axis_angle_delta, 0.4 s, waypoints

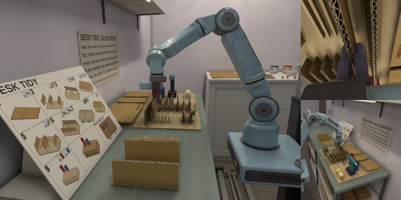R 528 46 947, 0 0 -100, 100 2 0, 6. Base. Camera 381 976 1205, 18 -95 -26, -98 -18 -3

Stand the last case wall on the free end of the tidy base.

position: -0.9 2.5 1.8; rotation: -0.03 0.04 -1.00 9.5; gripper: 0.0
base: 0.0 0.0 0.0
